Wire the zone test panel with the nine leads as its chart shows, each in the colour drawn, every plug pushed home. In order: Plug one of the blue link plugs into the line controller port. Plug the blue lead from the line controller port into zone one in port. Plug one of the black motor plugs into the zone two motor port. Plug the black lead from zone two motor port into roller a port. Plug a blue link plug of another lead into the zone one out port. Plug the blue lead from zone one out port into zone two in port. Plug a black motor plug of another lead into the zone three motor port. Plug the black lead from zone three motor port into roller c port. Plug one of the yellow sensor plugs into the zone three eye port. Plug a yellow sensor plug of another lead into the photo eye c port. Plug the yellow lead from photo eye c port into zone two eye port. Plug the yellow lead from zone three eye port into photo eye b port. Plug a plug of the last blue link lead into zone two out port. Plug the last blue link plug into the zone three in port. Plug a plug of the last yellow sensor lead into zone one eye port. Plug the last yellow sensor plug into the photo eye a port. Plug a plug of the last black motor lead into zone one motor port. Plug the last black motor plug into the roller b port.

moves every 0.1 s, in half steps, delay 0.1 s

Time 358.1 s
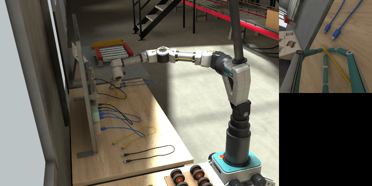C525 R440739799482567572516574435016t500486700i514506699m487506699e538668767

Rt500506500i496500501m504499501
R504506498t500501500i496500501m504500501
Ri500503500m505500500
R504506498i501503500m506499500
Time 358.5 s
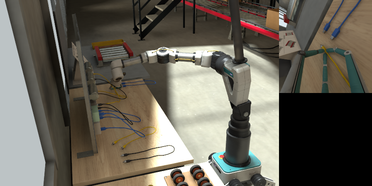C525 R440740799481567572516574435008t500487701i510503699m492503700e538668767

R504506498m505499500
Rt500505498i497503500m502501499
Rt500508498i493501499m505499498
hold
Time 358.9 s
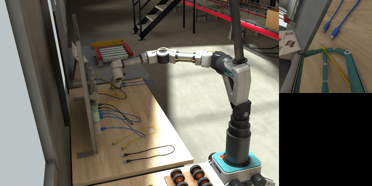C525 R440740799481567572516575435007t500486700i511502699m494501699e538668767

Rt500508498
hold
hold
R509486496
R517468495499496498500
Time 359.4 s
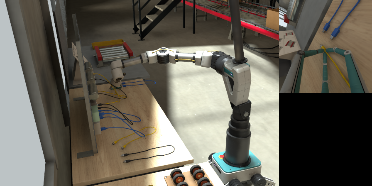C525 R440740799481566572516575435007t500487700i510502699m494501699e538668767

R534456488500486500500
R551452483501472502500i494499498m506497498
R570456476503462501500t500503499i494498498e567446615
R581462471503454501500
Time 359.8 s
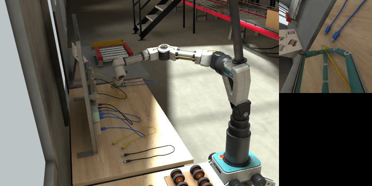C525 R444734797474566570522575437003t500493699i510504699m494502700e545660781

R585464465503452501500
R586464463502452499500
R582460458502452499500
R575458452503452501500
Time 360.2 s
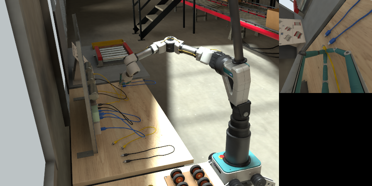C525 R456728791455565562537576447003t500493699i510504699m494502700e560655800

R567452442503450501500
R560446435502450499500
R549442424500450500500e560500547
R542438418500452500500
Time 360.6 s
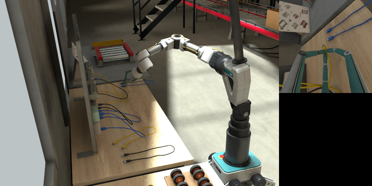C525 R466720781439564547550577460003t500493699i510504699m494502700e572655811

R536436414500452500500
R533436413500450500500
R527438413500450500500
R522440416500450500500
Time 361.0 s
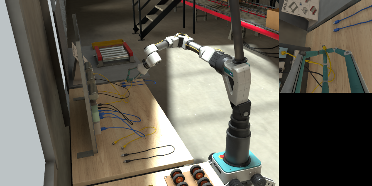C525 R471711766429564529559577476003t500493699i510504699m494502700e579655816

R507440411500452500500
R493444408500456500500e498484494
R477448406500458500500
R463452405500462500500
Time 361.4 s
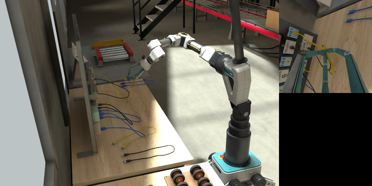C525 R471701750424564509564577492003t500493699i510504699m494502700e579653815

R455454406500462500500
R451456408500464500500
R448456409500462500500
R446458410498462501500e457480459
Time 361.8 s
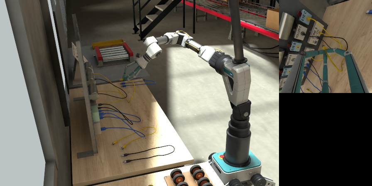C525 R464694734424565493564576506003t500493699i510504699m494502700e572649809

R438462413498464505500e457486459
R430468418497470508500e453490454
R417480430496478512500e451500453
R407490443494484518500e451506453
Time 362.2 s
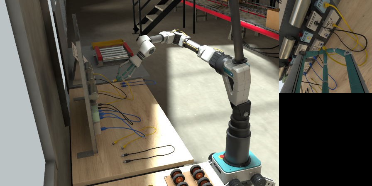C525 R453689719426563478560578518003t500493699i510504699m494502700e564646801

R410500459494490518500
R419504471
R429504479
R436504481
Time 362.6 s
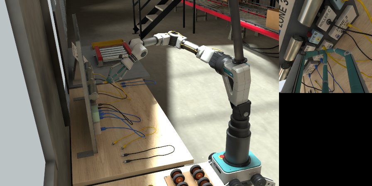C525 R438688712423557472553582519003t500493699i510504699m494502700e557647794

R455502486
hold
hold
hold
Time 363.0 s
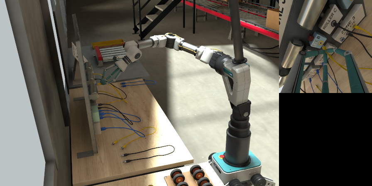C525 R430689710422556472553583519003t500493699i510504699m494502700e554648790

hold
R502498499501500502500
hold
hold
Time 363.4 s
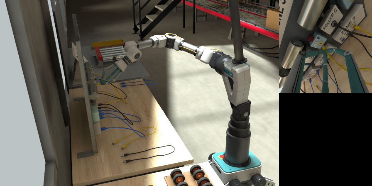C525 R430689710422556472552583519003t500493699i510504699m494502700e554648790

R504496498
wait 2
R495496493
R489496489
R485496489
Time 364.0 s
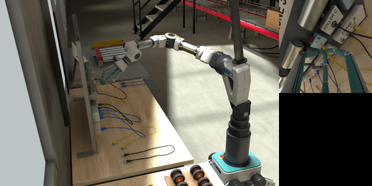C525 R429689710422556472552583519003t500493699i510504699m494502700e553648789

R487498490
R489496494
R490498496
R490498496
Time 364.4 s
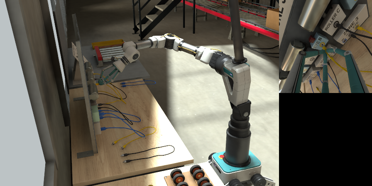C525 R426689708422556472552583519003t500493699i510504699m494502700e552648787

R492500497499500503500
R494502496499500507500
R492504497497500514500
R492506497497500519500
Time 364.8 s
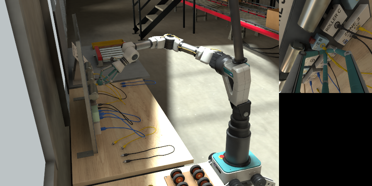C525 R425690708420553471550585518002t500494698i509505699m494503700e551649787

R492506497496500521500e505510511
R492506497494500522500
R492504497496500521500
hold
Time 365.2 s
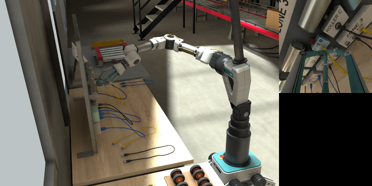C525 R424690708415543470540590516003t500495698i509506699m494504700e552650789

R494498496499500509500
hold
hold
Rm508495497
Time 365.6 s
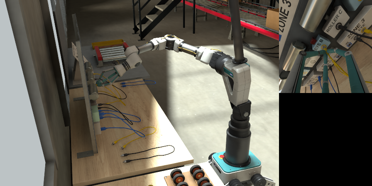C525 R424690708413540470537592516004t500495698i509507699m493504700e552651789

hold
hold
R501498497500500500500
hold
hold
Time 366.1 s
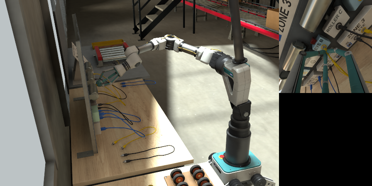C525 R424690708414540470537591516003t500495698i510506699m493503700e553651789

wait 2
Rt500502500i493496498m509495497
R497496497t500502499i492495497m510495496
R495496498t500503499
R492496497i491495497
hold
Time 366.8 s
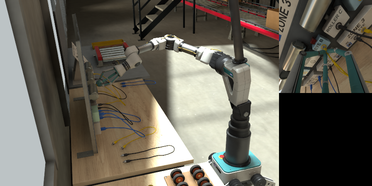C525 R424690708414540470537591516003t500496698i509506699m493504700e552651789

hold
hold
R490492496t500502499i491493497m512493496
R488488496
R483486496
